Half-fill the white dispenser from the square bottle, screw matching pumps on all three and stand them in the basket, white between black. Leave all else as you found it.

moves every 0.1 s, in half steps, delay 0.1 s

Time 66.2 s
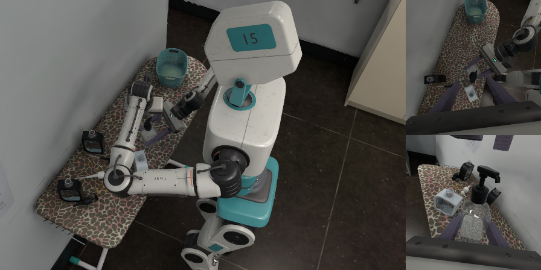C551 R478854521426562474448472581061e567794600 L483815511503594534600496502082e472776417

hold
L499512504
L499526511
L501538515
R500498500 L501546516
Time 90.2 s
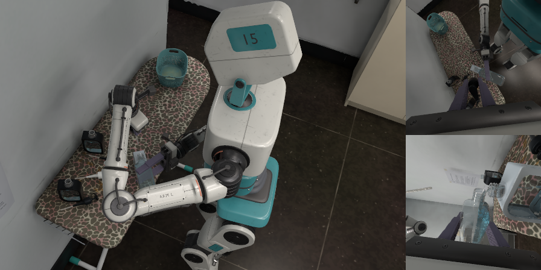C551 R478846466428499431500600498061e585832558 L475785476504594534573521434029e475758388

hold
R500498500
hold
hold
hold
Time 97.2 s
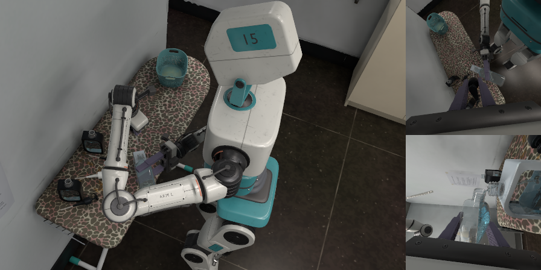C551 R478844466428495431502599490061e585832557 L475785476504594534573521434029e475758388

R502506499510500503500
R499512498515500506500
R499516498519500506500
R501520497521500505500
R502520499523500507500
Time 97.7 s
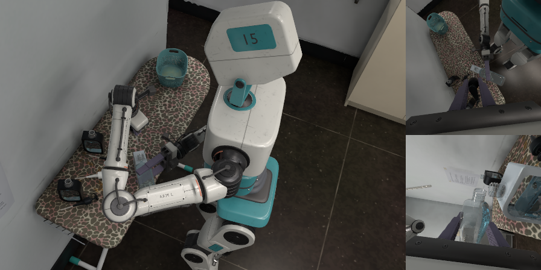C551 R478848466428502431498600505061e584832559 L475785476504594534573521434029e475758388

R502516499526500508500
R499510498525500506500
R499506498521500505500
R499504498516500505500
hold
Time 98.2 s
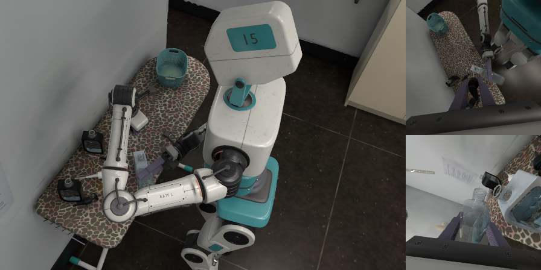C551 R478851465427512433492596526061e582831561 L475785476504594534573521434029e475758388

R502500499503500501500
hold
hold
hold
hold
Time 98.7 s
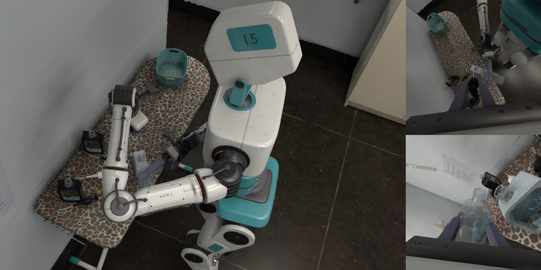C551 R478851465427513433491595528061e581831562 L475785476504594534573521434029e475758388

hold
hold
hold
hold
hold
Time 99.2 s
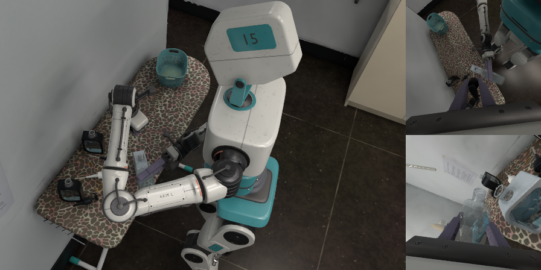C551 R478851465427513433491596528061e581831562 L475785476504594534573521434029e475758388

R510496509508500504500
R522492520519500506500
R531492528527500510500
R532490531532500512500
R533490533534500514500
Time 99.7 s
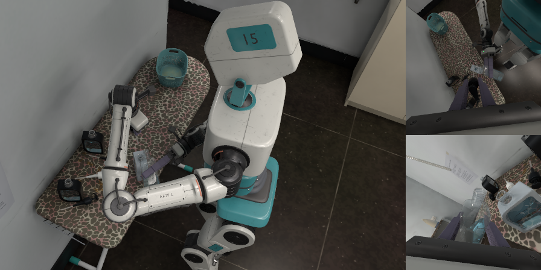C551 R484850471426521437485587547061e584827570 L475785476504594534573521434029e475758388

R528490537534500514500
R524494538534498512500
R519494538534496512500
R516496539534496512500
R512498540536496511500
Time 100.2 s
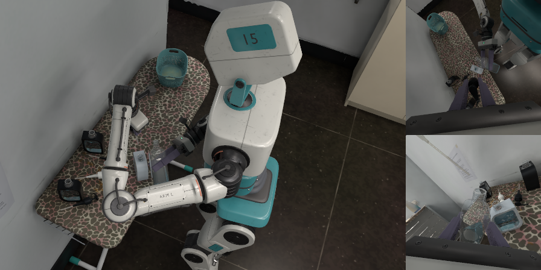C551 R491848482423532444475564572061e583818582 L475785476504594534573521434029e475758388

R508500542535496509500
R504500541535496509500
R500502542535494509500
R497502546534492507500 L501500502
R493504547534492505500 L505500513
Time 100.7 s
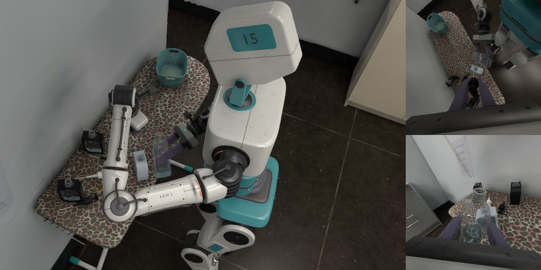C551 R492848492423542453467536587061e580812589 L475785476504594534573521434029e475758388

R488506546535492505500 L508500529
R483508548536492507500 L510500541
R479508550535490505500 L512500549
R478510552535490503500 L513500550
R473510551535488503500 L513500550
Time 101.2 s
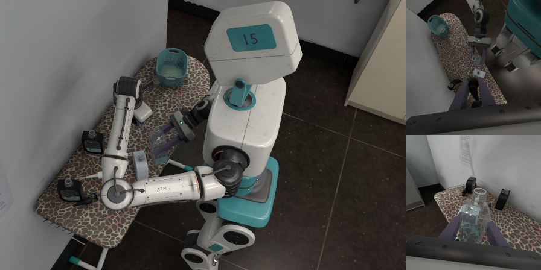C551 R487851507424554464457500590061e572801597 L478785487504594533573520434029e472756398

R468512553535488503500 L514500552
R465514552535488503500 L513500550
R471512544528490503500 L510498541
R478508533522494501500 L509498531
R487502517513496500500 L505500515
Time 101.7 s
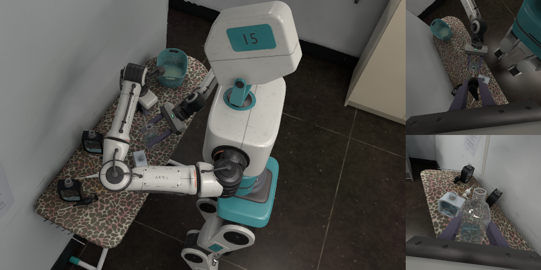C551 R478854520426561473449474582061e566794600 L481785499504594533573520434029e471754410

R496500506 L501500504
hold
L500500500
hold
hold
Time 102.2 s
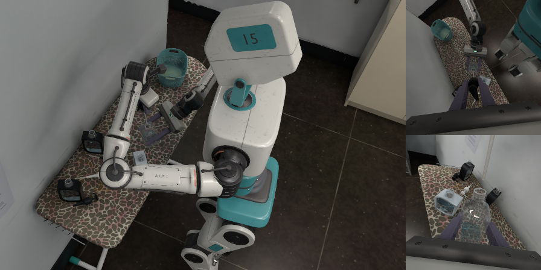C551 R478854521426562474448472581061e566793601 L482785500504594534573521434029e471755410

L501514504
L501528510
L503536514
L501540515
L502552518
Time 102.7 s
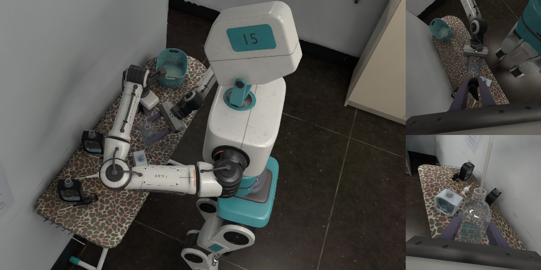C551 R478854521426562474448472581061e566793601 L482791502504594534573520434029e470757411

L502564525
L503572527
L502572525
L502570525
L504566524
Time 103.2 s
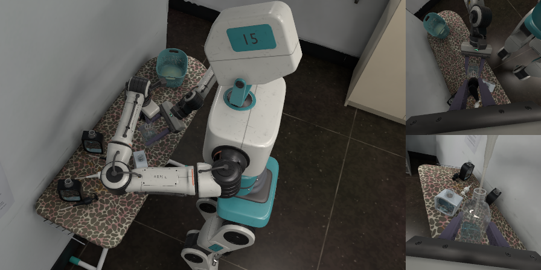C551 R478854521426562474448472581061e566793601 L482810509504594533572520434029e471767415

L503554520e503520509
L501538515
L500518506
hold
hold
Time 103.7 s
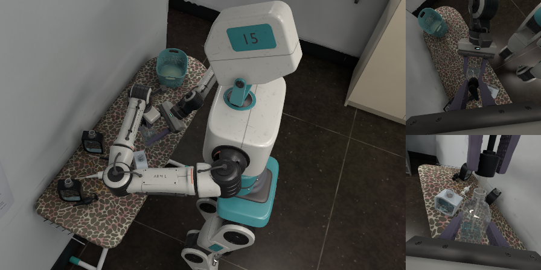C551 R478854521426562474448472581061e566793601 L483821513504594534573521434029e472773417

hold
hold
L501512504
L503524508
L501526508
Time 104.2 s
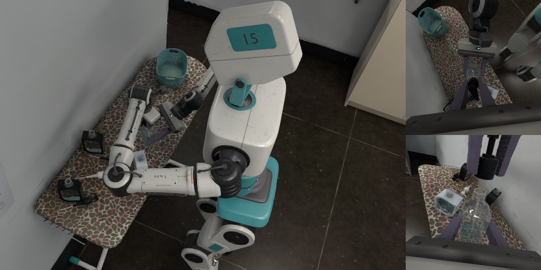C551 R478854521426562474448472581061e566793601 L483822513504594534572521434029e472773417

L500522506
L502518506
L502514506
L502512506
L501512504
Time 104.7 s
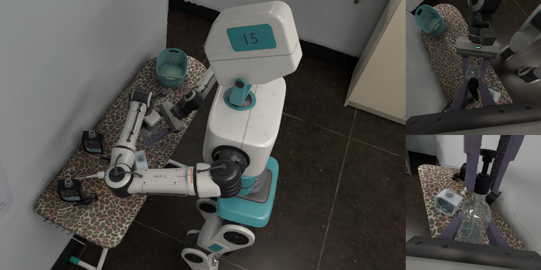C551 R478855521426562474448472581061e566793601 L483828515504594534573521434029e472776419

L501510502
hold
hold
R501492496501500502500
hold
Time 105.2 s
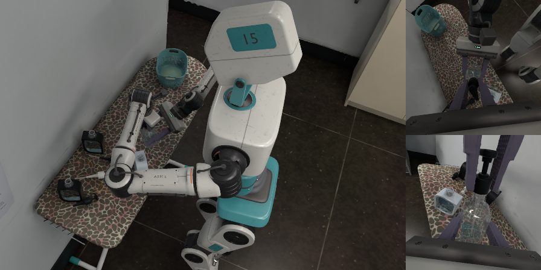C551 R478855521426562474448472581061e566793601 L483828516504594534572521434029e472777419

hold
hold
hold
hold
hold
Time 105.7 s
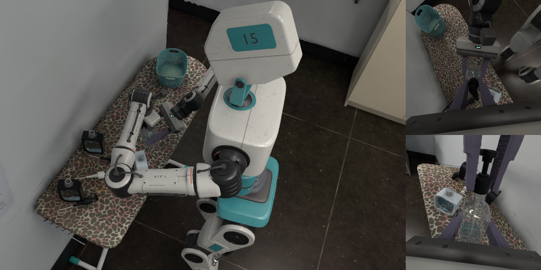C551 R478855521426562474448472581061e566794600 L483828516504594534572521434029e472777419

hold
hold
hold
hold
hold
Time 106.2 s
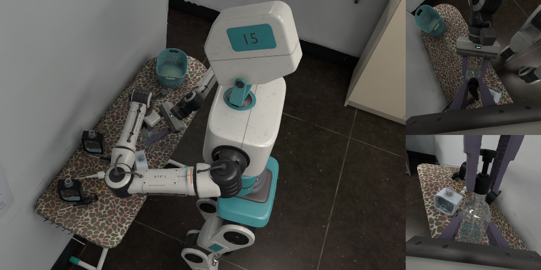C551 R478855521426562474448472581061e566794600 L483828516504594534572521434029e472777419

hold
hold
hold
hold
hold
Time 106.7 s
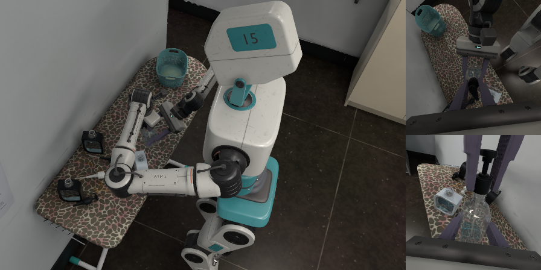C551 R478855521426562474448472581061e566794600 L483828516504594534572521434029e472777419

hold
hold
hold
hold
hold
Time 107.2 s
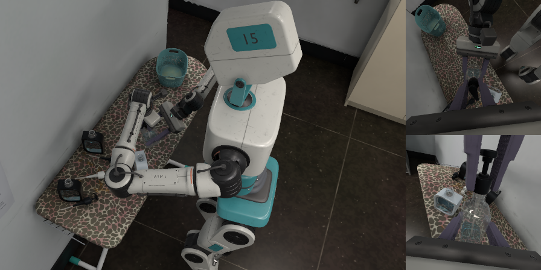C551 R478855521426562474448472581061e566794600 L483828516504594534572521434029e472777419

hold
hold
hold
hold
hold
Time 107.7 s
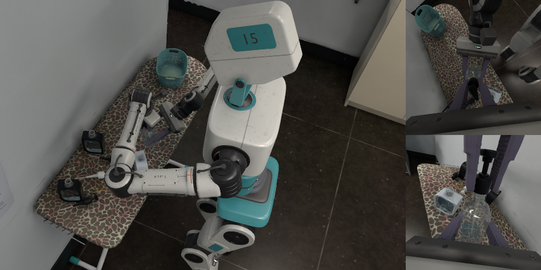C551 R478855521426562474448472581061e566794600 L483828516504594534572521434029e472777419

hold
hold
hold
hold
hold
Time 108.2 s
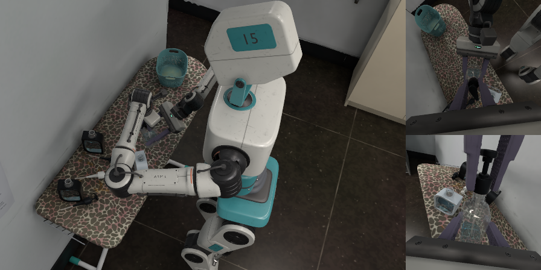C551 R478855521426562474448472581061e566794600 L483828516504594534572521434029e472777419

hold
hold
hold
hold
hold
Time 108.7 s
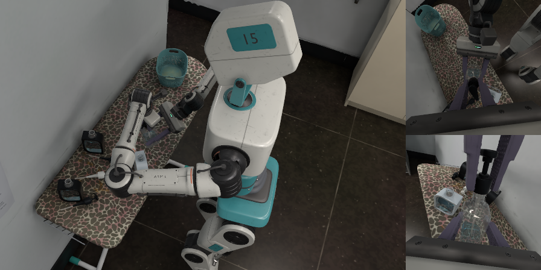C551 R478855521426562474448472581061e566794600 L483828516504594534572521434029e472777419

hold
hold
hold
hold
hold
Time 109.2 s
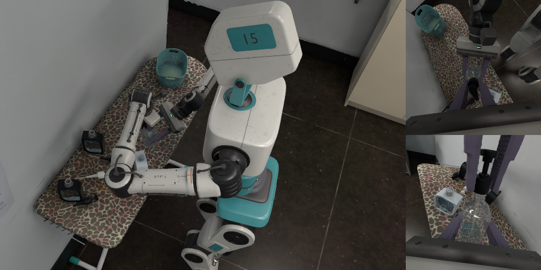C551 R478855521426562474448472581061e566794600 L483828516504594534572521434029e472777419

hold
hold
hold
hold
hold
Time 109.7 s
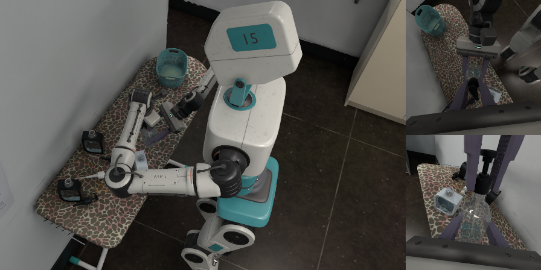C551 R478855521426562474448472581061e566794600 L483828516504594534572521434029e472777419

hold
hold
hold
hold
hold
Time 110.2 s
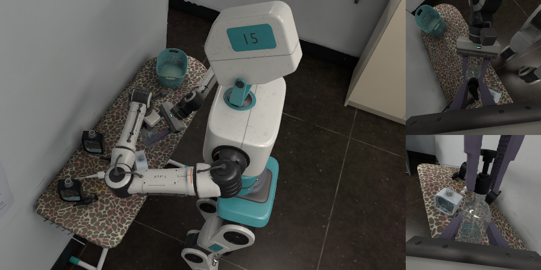C551 R478855521426562474448472581061e566794600 L483828516504594534572521434029e472777419

L499500498500500500500
L500492494502502495500
L498490494504502492500
L496492495505502490500
L497498499
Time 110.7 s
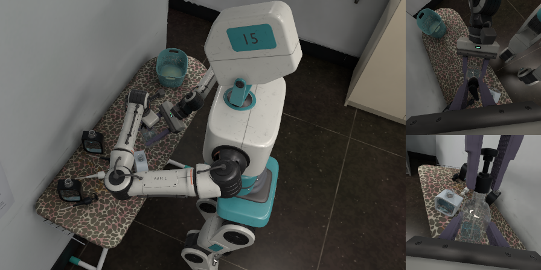C551 R478854521426562474448472581061e566794600 L483827515508593536572519434029e472777417

L499504503501502497500
R500500500 L501506502
L501506502
L501504502
L503504501
